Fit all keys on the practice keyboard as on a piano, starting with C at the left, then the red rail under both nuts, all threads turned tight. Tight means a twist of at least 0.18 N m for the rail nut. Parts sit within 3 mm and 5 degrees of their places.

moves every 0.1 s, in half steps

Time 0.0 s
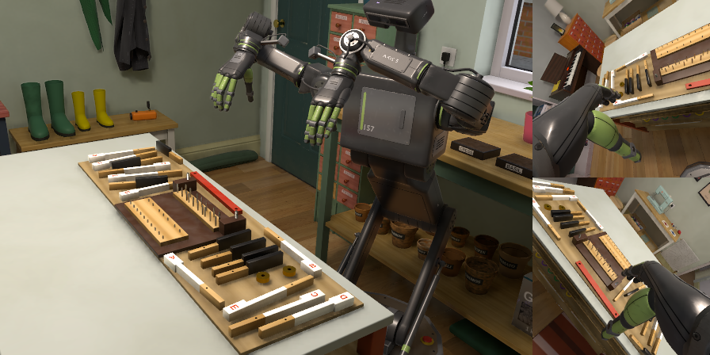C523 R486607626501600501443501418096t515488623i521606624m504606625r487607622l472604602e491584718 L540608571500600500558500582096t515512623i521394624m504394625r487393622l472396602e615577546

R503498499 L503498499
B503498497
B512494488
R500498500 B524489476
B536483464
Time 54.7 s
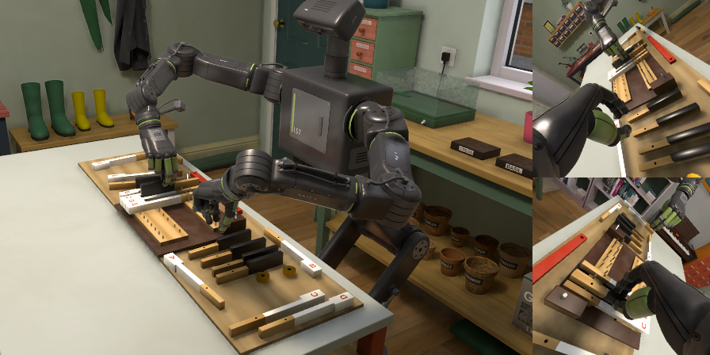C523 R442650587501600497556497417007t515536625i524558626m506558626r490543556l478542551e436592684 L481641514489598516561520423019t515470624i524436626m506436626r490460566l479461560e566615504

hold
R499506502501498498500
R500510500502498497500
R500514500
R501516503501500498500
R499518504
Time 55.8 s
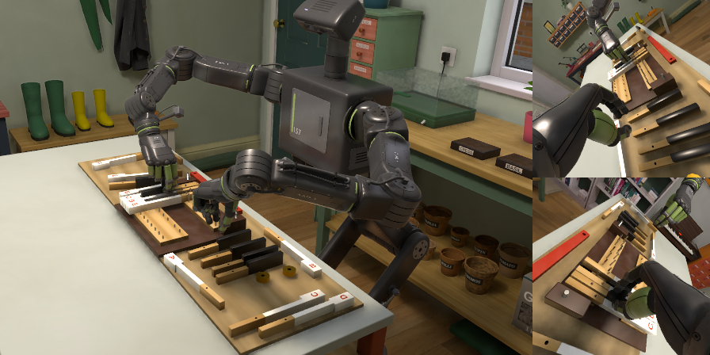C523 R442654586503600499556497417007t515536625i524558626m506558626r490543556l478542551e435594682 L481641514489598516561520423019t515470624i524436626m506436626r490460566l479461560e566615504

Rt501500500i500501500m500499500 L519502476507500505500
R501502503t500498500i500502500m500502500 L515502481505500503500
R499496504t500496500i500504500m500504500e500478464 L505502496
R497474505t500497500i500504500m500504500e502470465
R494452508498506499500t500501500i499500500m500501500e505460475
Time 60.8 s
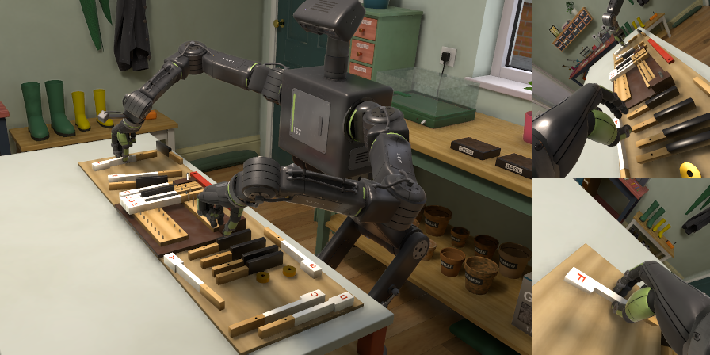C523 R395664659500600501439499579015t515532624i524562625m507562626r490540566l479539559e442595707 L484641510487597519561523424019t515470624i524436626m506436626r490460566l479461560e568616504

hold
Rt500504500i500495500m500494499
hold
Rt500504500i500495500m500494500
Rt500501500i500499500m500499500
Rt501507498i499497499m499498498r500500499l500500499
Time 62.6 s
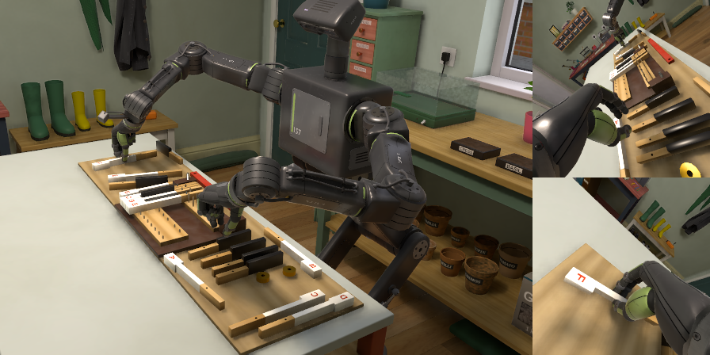C523 R395664659500600501439499579007t515535624i524557626m506558625r490541557l478541552e442595707 L484641510487597519561523424019t515470624i524436626m506436626r490460566l479461560e568616504

R500504500
Ri498493497r500501499
hold
hold
R499476502
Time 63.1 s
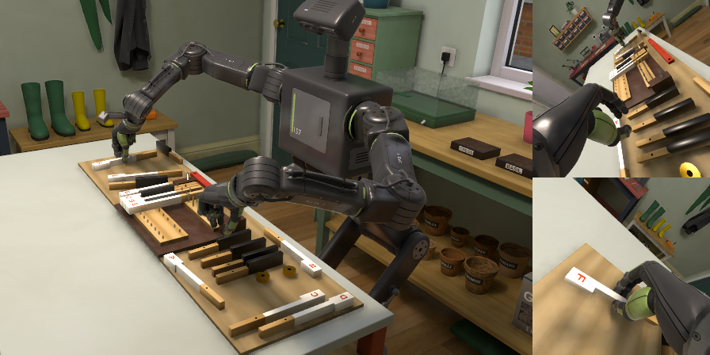C523 R395664658500600501439499579007t515535624i523557625m506558625r490542556l478542551e442595707 L484641510487597519561523424019t515470624i524436626m506436626r490460566l479461560e568616504

R500448500e498466482
R509418484e498450474
R522406464
R538430434500502500500
R553466408500504500500
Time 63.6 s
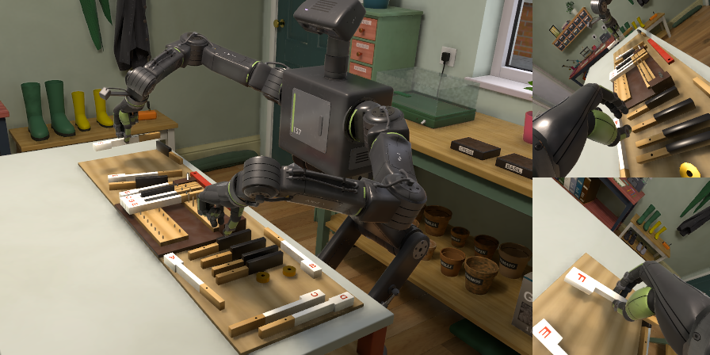C523 R401644647499600501440499580007t515535624i523557625m506558625r490542556l478542551e442587704 L484641510487597519561523424019t515470624i524436626m506436626r490460566l479461560e568616504

R561490394e471462379
R563500390500504500500e480452363
R562504392e491448353
R563502393500502500500e504448345
R563502393501502498500e515458343
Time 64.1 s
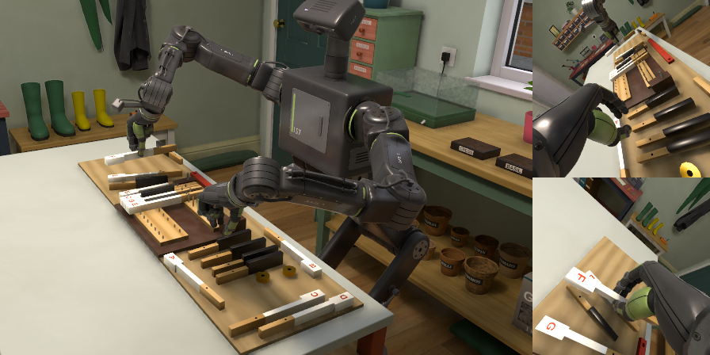C523 R416643620499600502442497581007t515535624i523557625m506558625r490542556l478542551e439578677 L484641510487597519561523424019t515470624i524436626m506436626r490460566l479461560e568616504

R562502395500504500500
R563502393
R563502393498502499500
R562502395498504499500
R561502396500504500500
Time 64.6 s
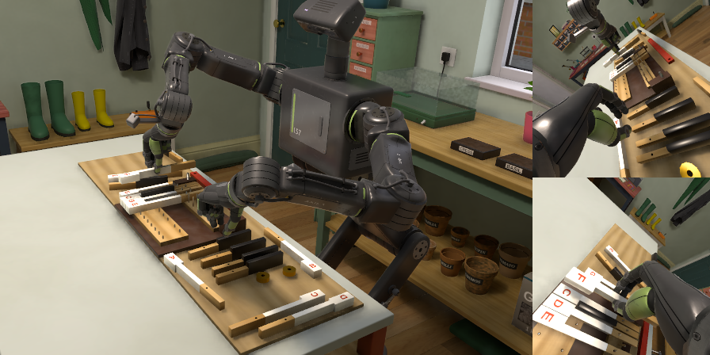C523 R435643588499600503445497583007t515535624i523557625m506558625r490542556l478542551e444578646 L484641510487597519561523424019t515470624i524436626m506436626r490460566l479461560e568616504

R558508404
R549514417500502500500
R531528451e548548405
R511536483e528552437
R498528503e523536455
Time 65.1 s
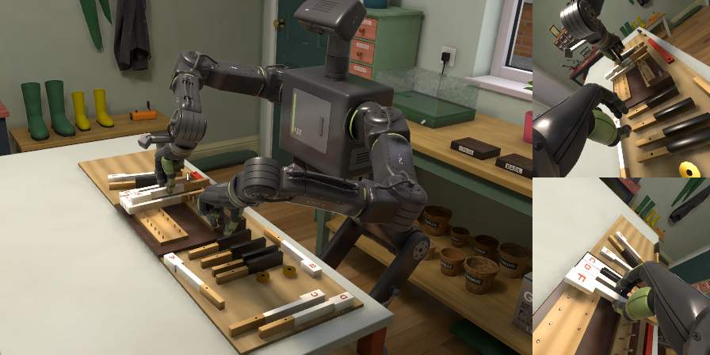C523 R445648572499600504446496584007t515535624i523557625m506558625r490542556l478542551e450586628 L484641510487597519561523424019t515470624i524436626m506436626r490460566l479461560e568616504

hold
hold
hold
hold
R499502504
hold
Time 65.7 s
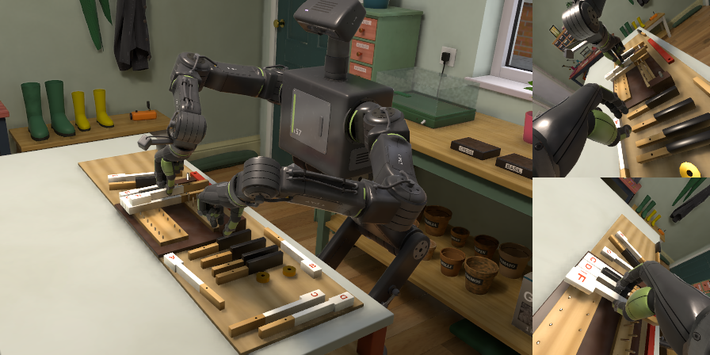C523 R444649572499600504446496584007t515535624i523557625m506558625r490542556l478542551e450588628 L484641510487597519561523424019t515470624i524436626m506436626r490460566l479461560e568616504

R498506506499498502500
R498510506498496503500
R498512506498498503500
R498510506
R498508506
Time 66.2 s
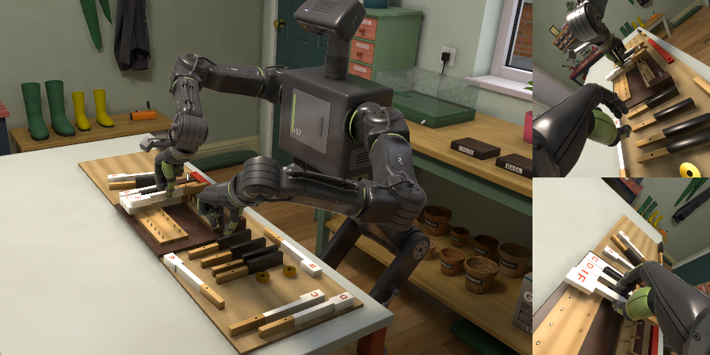C523 R444651572497600502445496583007t515535624i523557625m506558625r490542556l478542551e450588628 L484641510487597519561523424019t515470624i524436626m506436626r490460566l479461560e568616504

R497508505
R498508503
R499508504
R501506506
hold
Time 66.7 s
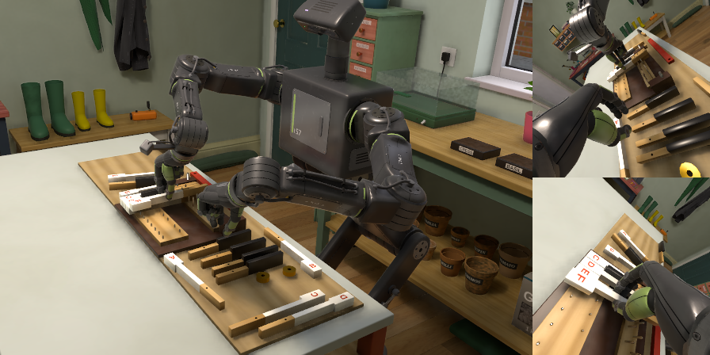C523 R444653572497600502445496583007t515535624i523557625m506558625r490542556l478542551e450589628 L484641510487597519561523424019t515470624i524436626m506436626r490460566l479461560e568616504

hold
R498506506
R498512506
R498516506498502499500
R498514506
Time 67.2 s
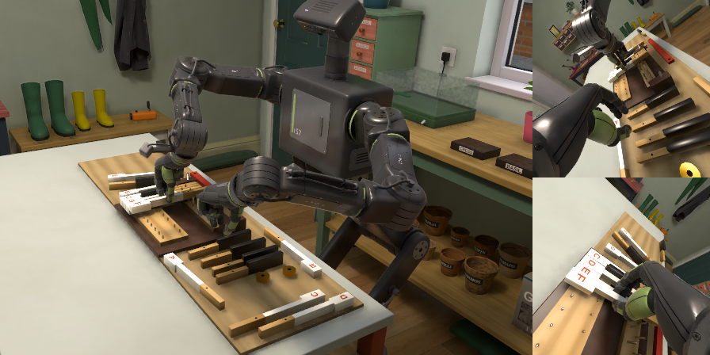C523 R444655572497600502445497584007t515535624i523557625m506557625r490542556l478542551e449590628 L484641510487597519561523424019t515470624i524436626m506436626r490460566l479461560e568616504

R498508506501502498500
R499508504
hold
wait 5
R501510506
R501512506
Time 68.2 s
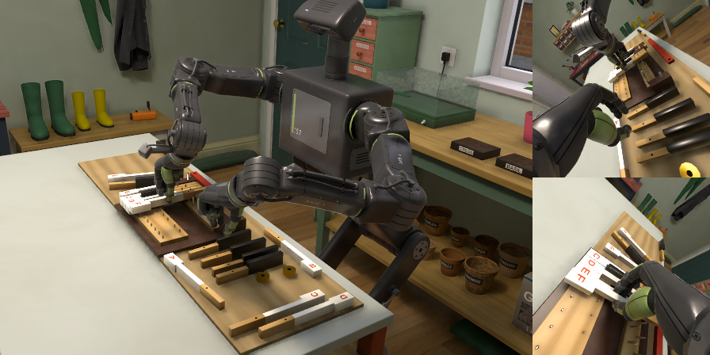C523 R444655572497600503446496584007t515535624i523557625m506557625r490542556l478542551e449591628 L484641510487597519561523424019t515470624i524436626m506436626r490460566l479461560e568616504

hold
Rt502515495i499495498m500495498r500501499
hold
R499512504
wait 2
L498502503
hold
R501512506501498498500
Re525522459
hold
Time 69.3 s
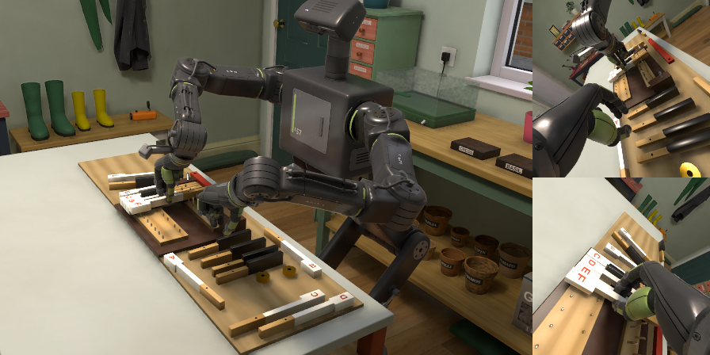C523 R444655572498600503445496584007t515535624i523557625m507557624r490543556l478542551e449592628 L484641510487597519561523424019t515470624i524436626m506436626r490460566l479461560e568616504

R501514506499500497500
R501516506
hold
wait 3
R502518504t501508498i500497500m500498500
Rt500501500i500500501m500499500
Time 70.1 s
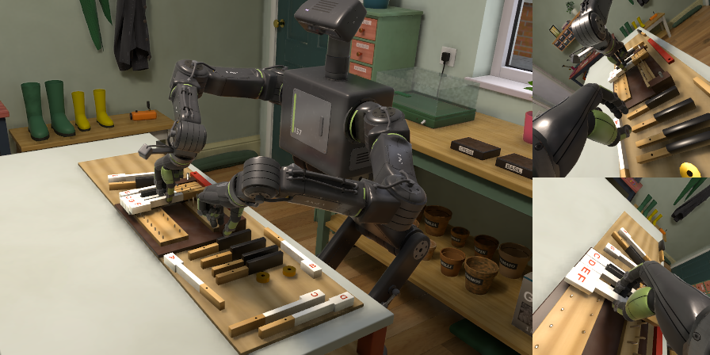C523 R444655572498600503446496584008t515534624i523557625m507557625r490543556l478542551e449592628 L484641510487597519561523424019t515470624i524436626m506436626r490460566l479461560e568616504

Rt500498500i500502500m500502500
R499518504t500498500i500503500m500503500
Ri500503500
hold
Ri500503501
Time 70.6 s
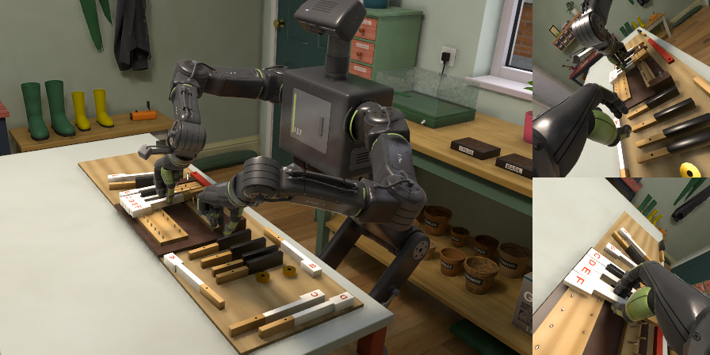C523 R444655572498600503446496584011t514532625i523558624m506558624r490543556l478542551e449593628 L484641510487597519560523424019t515470624i524436626m506436626r490460566l479461560e568616504

R501512506i500504501m500503501
R501496506
R501470506e533480462
R498450511500484500500t500498500i501503501m500504501r500499501l500499501e535446473
R495448521500456500500r500499502e533416494
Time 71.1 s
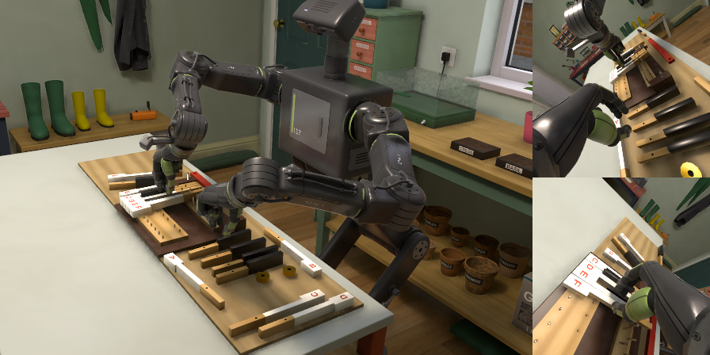C523 R444649572499600503442497581015t515531625i523562625m507562625r490543556l478541551e449587629 L484641510487597520561523424019t515470624i524436626m506436626r490460566l479461560e568616504

R491464530500434500500r500499505l500499504e524420511
R486484534500424500500i500501500r500499504l501499504e507448524
R485498533502422501500i500501500r500499507l501499506e497472529
R483502532502422501500e492482536
R483500532500422500500t501504500i500499500m500499500r500499504l500500504e490486544
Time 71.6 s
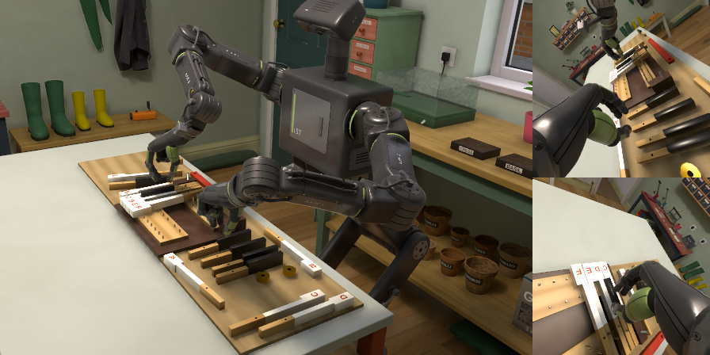C523 R440645581497600502402497519019t514530624i524563625m506564625r490541564l479539558e446573648 L484641510487597520561523424019t515470624i524436626m506436626r490460566l479461560e568616504

R485500533500422500500t501508498i500496499m500497499r500500501l500500501e488492550
R486500534500422500500t501503499i500499499m500498499r500500501l500500501e489498555
R486502534502422501500t500498500i500500501m500499500e489504558
R485500533502422501500i500501501e492510558
R485500533500422500500e494514562
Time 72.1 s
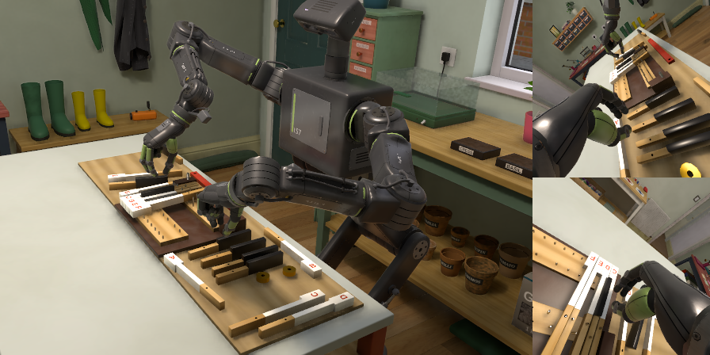C523 R437645588497600501414497448015t515532624i524562626m506562625r490540566l478539559e440575676 L484641510487597519561523424019t515470624i524436626m506436626r490460566l479461560e568616504

R484502535501420498500e499516558
R484502535501420498500e503514548
R485502533500424500500
R485502529500430500500
R486502527503434499500
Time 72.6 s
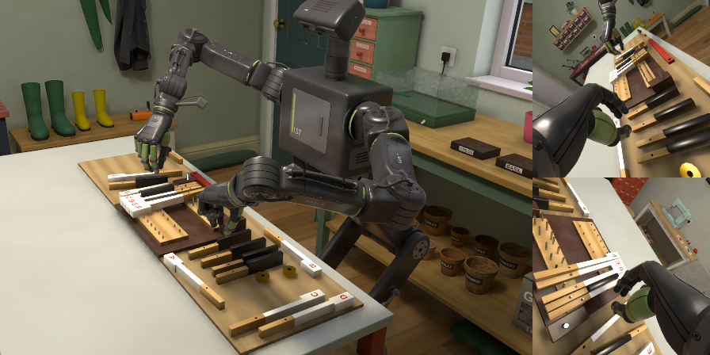C523 R434645595498600499461498408015t515532624i524562625m506562625r490540566l478539559e442584699 L484641510487597519561523424019t515470624i524436626m506436626r490460566l479461560e568616504

R486500527503436499500
R489502527500436500500e484538484
R488504528501432498500e480548476
R485504533501424498500e480530462
R487518530501424498500
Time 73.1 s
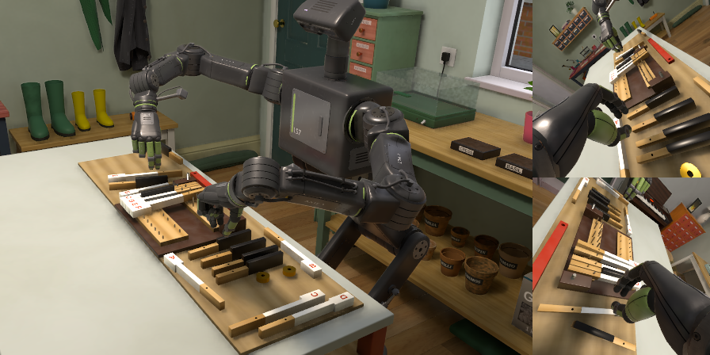C523 R431645602500600499522499403015t515532624i524562625m506562625r490540566l478539559e440596703 L484641510487597519561523424019t515470624i524436626m506436626r490460566l479461560e568617504

R490544525501432498500
R492562519500450500500
R495560511500476500500
R498542506500492500500
hold
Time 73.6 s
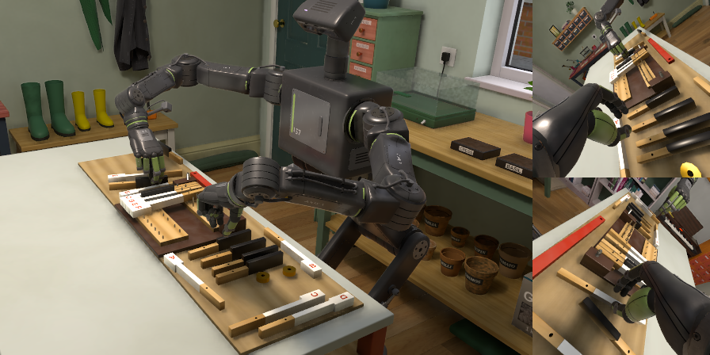C523 R430657606502600499556498417015t515532624i524562625m506562625r490540566l478539559e438604698 L484641510487597519561523424019t515470624i524436626m506436626r490460566l479461560e568617504

R498504503
hold
hold
hold
L486500527498500499500
L468500553495502497500t500496501i500507500m500505500
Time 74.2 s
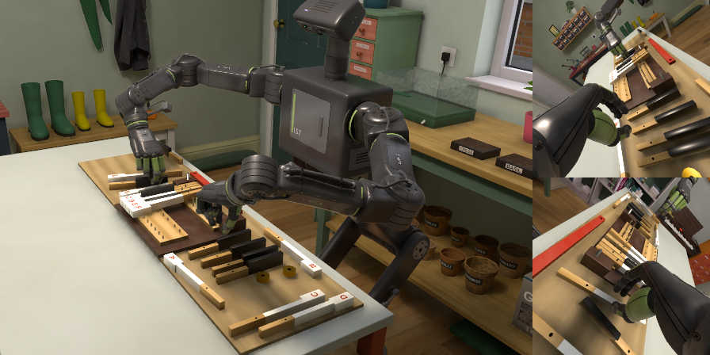C523 R429657606501600499556499417015t515532624i524562625m506562625r490540566l478539559e438604698 L482641513487597519561523424019t515470624i524436626m506437626r490460566l479461560e568617504

L450502584492504494500t500496501e476500503
L435502606490504493500t500495500i500507500m500506500e462496506
R499504502 L429500614489504495500t500493499i500507499m500506499e450496509
L430500617489504495500t500493499i500507499m500506499e447500514
L431500615492504494500m500505500e442494518
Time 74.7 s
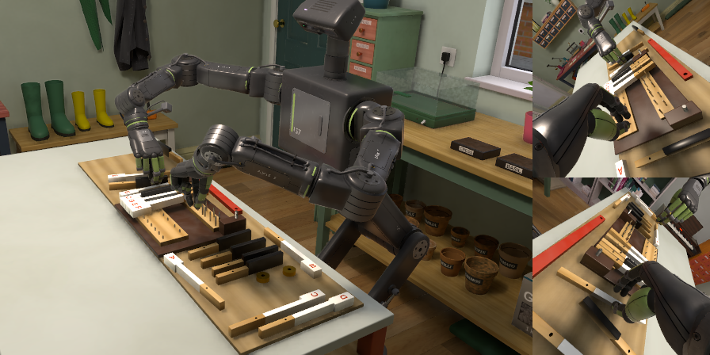C523 R429657606501600499556499417015t515532624i524562625m506562625r490540566l478539559e438604698 L465641541494599510558512420000t515461624i524448625m506446625r490460566l479461560e550615507

L431502615492504494500t500496500m500504500
L431502615489504495500t500499500i499500500m500499500
L432502613489504495500t501495499i499503500m500502499l500500499
L437514602491504496500t501490497i499506499m500505498r500500497l501500498e446490536
L446528589493504495500t502486495i498508497m499507497l501500497
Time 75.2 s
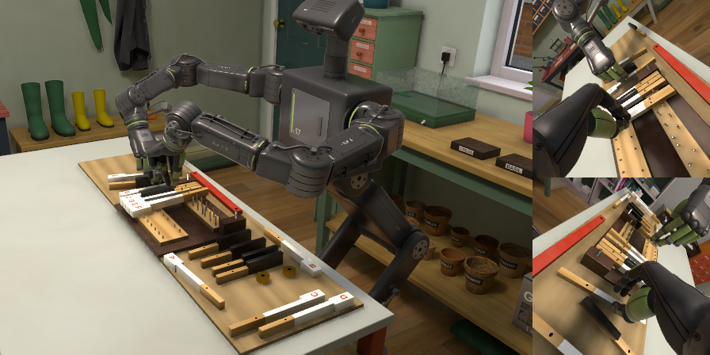C523 R429657606501600499556499417015t515532624i524562625m506562625r490540566l478539559e438604698 L449642567499600502556502417000t515458624i524449626m506449625r490460565l479461559e524610521

L466536557497502498500t501494498i499504498m500503499r500500497l501499497
L485540526t501497499i500500499m500501500r500500497
L495526507t501497499l500499498
Lr500499498
Lt500497499i500499500r500499500
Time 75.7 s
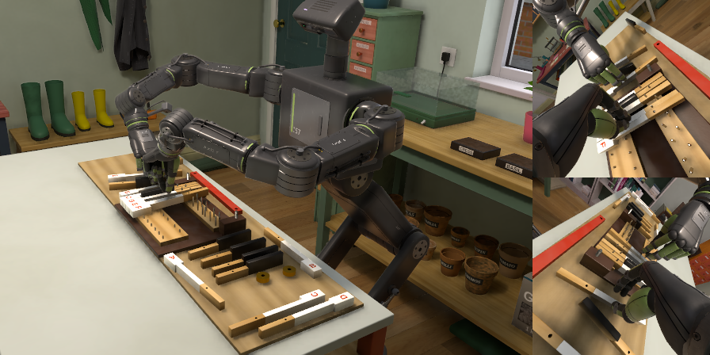C523 R430657606501600499556499417015t515532624i524562625m506562625r490540566l478539559e438603698 L445649574500600500555500417000t514459624i523452625m506449625r490459561l479460555e519612526

R497502505500500500500 Ll500500501
Lr500500501
Lm500502499
Lt501496498
hold
R501502503 L499502502
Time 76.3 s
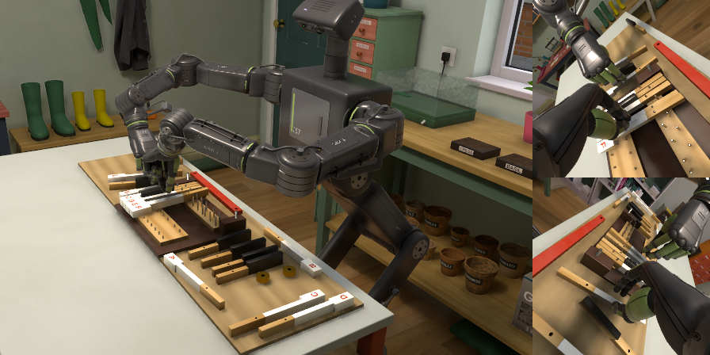C523 R429657606501600499556499417015t515532624i524562625m506562625r490540566l478539559e438603698 L445649574500600500555500417000t514460624i523452625m507450625r490459562l479460556e519612526

Ll500500499
Lr500499499
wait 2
L499512502
L499520502498500499500i501498500
L499520502
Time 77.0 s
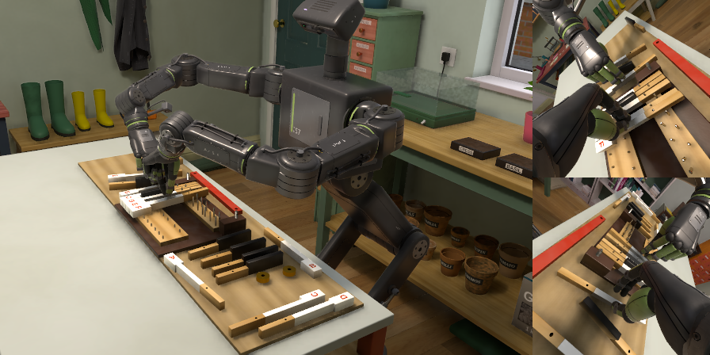C523 R430657606501600499556499417015t515532624i524562625m506562625r490540566l478539559e438603698 L445651574501600500555500417000t514460624i523452625m507450625r490458561l478460555e519613526

L498514503
L497510505
L497506508
L499502504
L500502500t500496499
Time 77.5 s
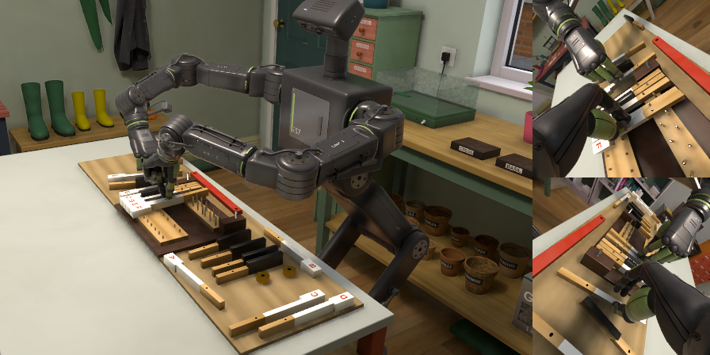C523 R429657606501600499556499417015t515532624i524562625m506562625r490540566l478539559e438603698 L444653575501600500555499416000t514460624i523452625m507450625r490458561l478460555e519614527

L500504500
L498506503
L498506503
L498506503
hold
